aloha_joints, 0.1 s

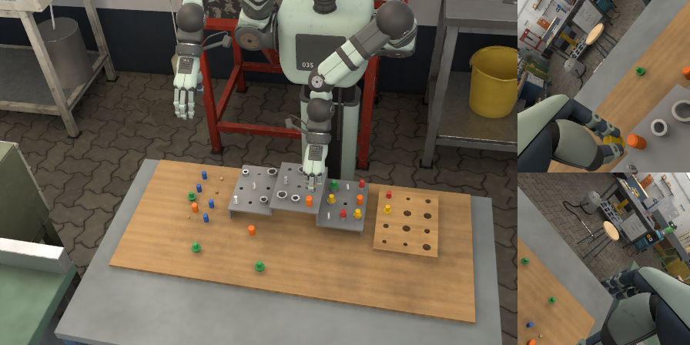R joints 169 -15 -32 103 -39 -31 9, 503 -252 1254, 0 0 -100, 100 0 0, 81, tips 13 -10 103, 18 89 104, 3 90 105, -11 90 102. L joints 134 2 47 111 48 7 15, 503 33 1016, 0 0 -100, -100 -3 0, 6, tips 12 -28 105, 20 -44 106, 6 -48 105, -8 -35 50. Torso joints 773. Base. Camera 1514 213 2103, -67 -21 -71, -23 97 -7
[2.337, 0.030, 0.817, 1.930, 0.838, 0.124, 0.259, 0.08, 0.012, -0.028, 0.105, 0.020, -0.044, 0.106, 0.006, -0.048, 0.105, -0.008, -0.035, 0.050, 2.953, -0.262, -0.555, 1.795, -0.677, -0.537, 0.163, 1.00, 0.013, -0.010, 0.103, 0.018, 0.089, 0.104, 0.003, 0.090, 0.105, -0.011, 0.090, 0.102, 0.773, 0.000, 0.000, 0.000]

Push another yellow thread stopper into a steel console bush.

[2.280, -0.076, 0.837, 1.838, 0.840, 0.117, 0.281, 0.00, 0.013, -0.034, 0.103, 0.020, -0.045, 0.105, 0.006, -0.046, 0.104, -0.008, -0.035, 0.051, 2.952, -0.262, -0.554, 1.795, -0.677, -0.537, 0.163, 1.00, 0.013, -0.010, 0.103, 0.018, 0.089, 0.104, 0.003, 0.090, 0.105, -0.011, 0.090, 0.102, 0.773, 0.000, 0.000, 0.000]
